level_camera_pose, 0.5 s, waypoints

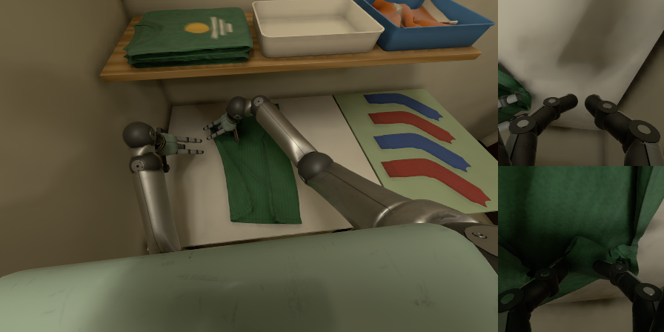R -103 622 581, -28 88 39, -91 -12 -40, 25, tips 0 -22 144, 23 100 131, 0 20 146, -23 102 130. L -293 561 415, -1 89 47, -99 4 -10, 7, tips 0 13 145, 23 -101 130, 0 -11 146, -23 -99 132. Base. Head -6 59. Camera 1412, 0 86 52, 100 0 0
R474656395472588539409488460025t500500500i500500500m500500500r500500500 L427640354499589547401504490007t500500500i500500500m500500500r500500500 B500500500 E500500

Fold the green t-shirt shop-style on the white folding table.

R474660395470587539410488458024t500499500i500502498 L427640354499589546401505490007i500498499r500497497
